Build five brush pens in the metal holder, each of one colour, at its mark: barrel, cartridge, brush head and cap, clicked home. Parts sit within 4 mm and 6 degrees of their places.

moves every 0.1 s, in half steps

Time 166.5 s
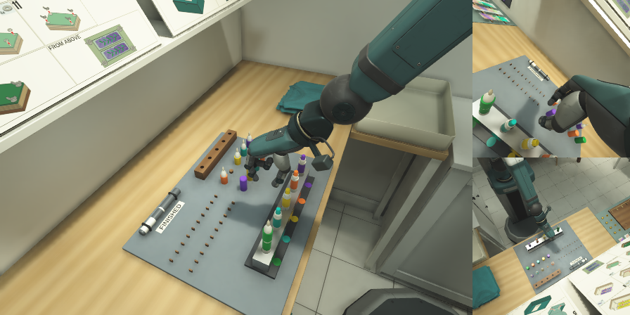C543 R511607350498600498409499542015t515525624i515569625m507542571e589486321

R482524610501516498500
R478522609501516498500
R478520609501514498500m500501501
R478522609501514498500
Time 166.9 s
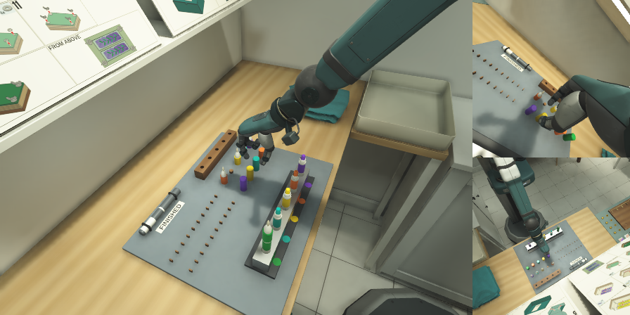C543 R506612373500600498415501552015t515525624i515569625m507543573e584494332

R481522609502514501500
R483522608502512501500
R487522603502512501500
R489522595502510501500
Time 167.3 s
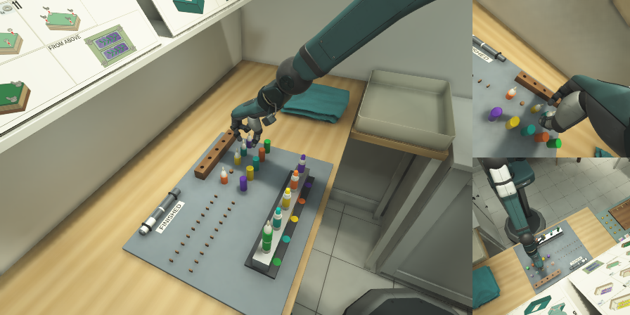C543 R502617395500600499420501560016t515525624i515569625m507543574e580505343

R491518573502508501500
R495510549
R498504525502502501500
hold
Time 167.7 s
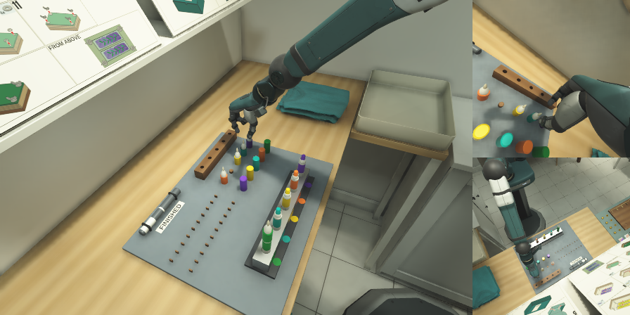C543 R501620406500600499422501563016t515525624i515569625m507543574e578511348

R502500501
hold
R500502500
R500518500
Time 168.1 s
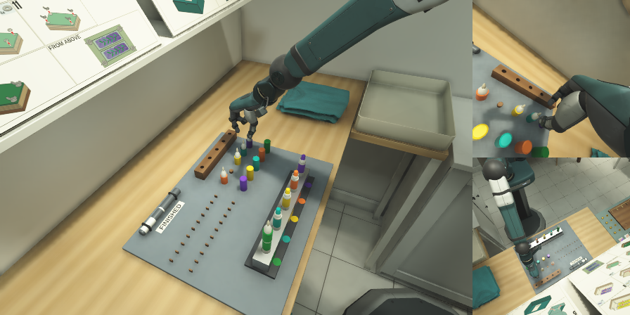C543 R501620406500600500422500563016t515525624i515569625m507543574e578511348

R500534500
R502546501
R502548501
R500540500
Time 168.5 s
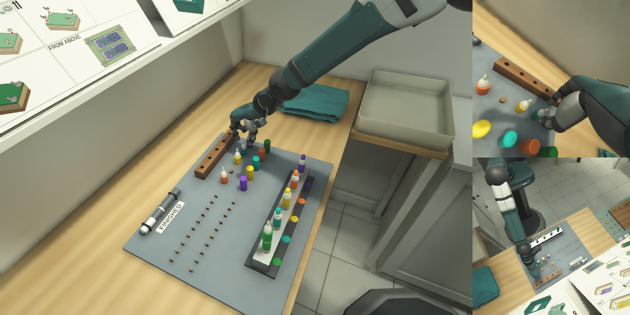C543 R501628406500600500422500563016t515525624i515569625m507543574e576517350

R500530500
R501516498
hold
hold
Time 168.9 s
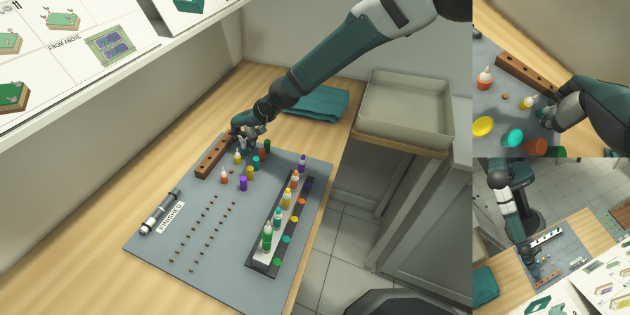C543 R501632406500600500422500563016t515525624i515569625m507543574e575519350

R500500500
Rt500504500i500496500
hold
Ri500496500
Rt500503500i500496500
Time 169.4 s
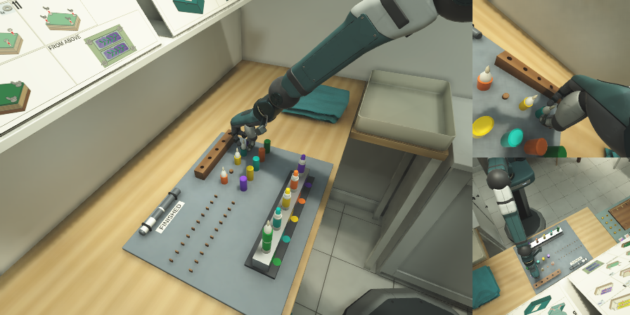C543 R501632406500600500422500563010t515529624i515565625m507543574e575519350

Rt500503500i500496500
Ri500495500
Rt500503500i500495500
Rt500503500i501495500
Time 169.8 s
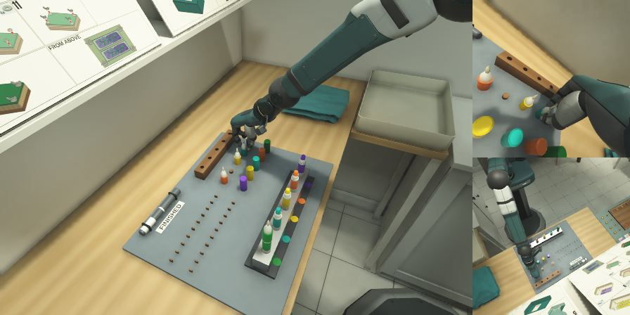C543 R501632406500600500422500563005t515532624i515560626m507543574e575519350

Rt500503500i501495500
Rt500502499i501497499
Rt501506498i501493497m500500498
Rt500510497i501490496m500500497
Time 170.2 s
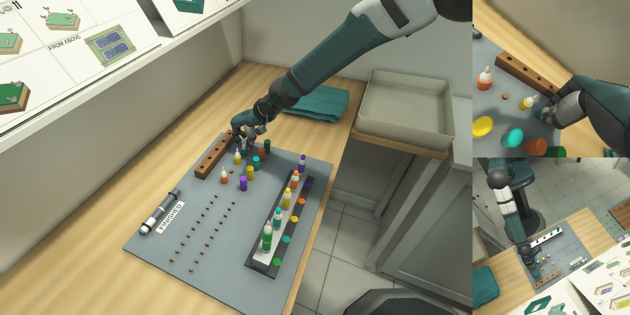C543 R501632406500600500422500563004t515532624i516558625m507543574e575519350

R500496500t501510497i501491497m500500497
R500474500m500500497
R500448496500498500500m500500497
R504428479502496501500i502491497m500500497
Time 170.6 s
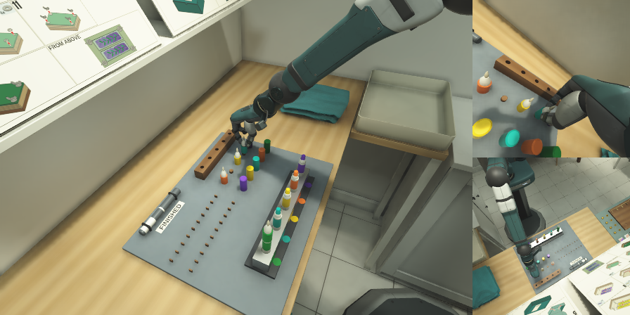C543 R501627406500600500422500563003t515533624i516558625m507544570e577516349

R509422456500494500500
R517436428500492500500m500500497
R521456407500490500500
R523468394498488499500
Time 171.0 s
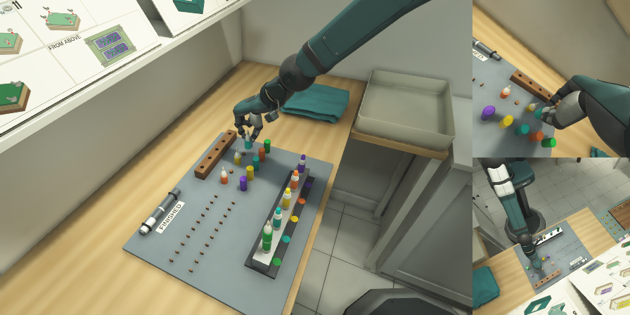C543 R504614392499600501419499558003t515533624i517558625m507544566e582501341

R524472392498486499500m500500497
R525474390498484499500
R523474389498484499500
R522472388498484499500m500501499
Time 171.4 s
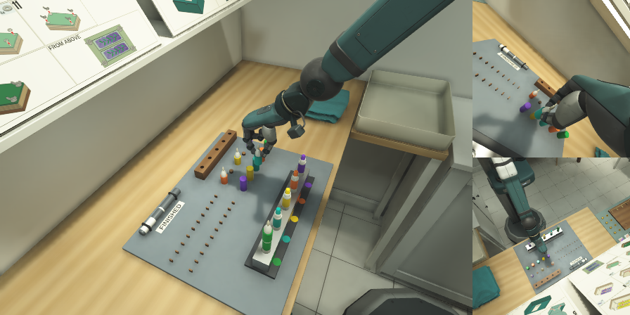C543 R510608370500600501413499549003t515533624i517558625m507544564e587490329

R523472386498482499500
R524474387498482499500
R523474389498482499500
R520478399500482500500
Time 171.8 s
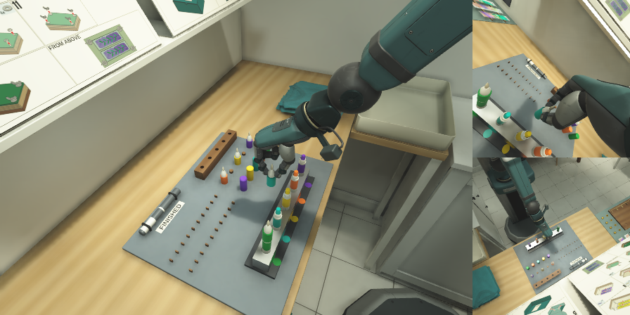C543 R515603347500600500407500538003t515533624i517558625m507545563e594481319

R517486411500482500500
R510506440
R503522469498496499500
R498520489
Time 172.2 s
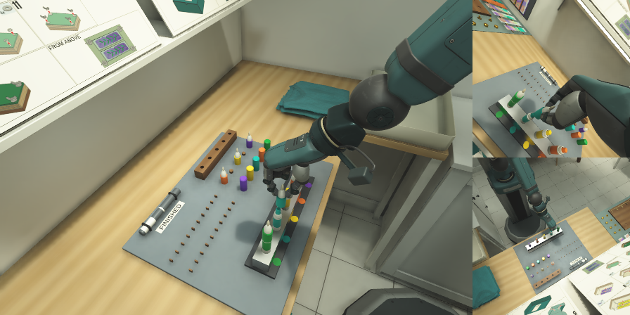C543 R518603335499600500405499530003t515533624i517558625m507545563e596479314

R498508496
hold
hold
hold
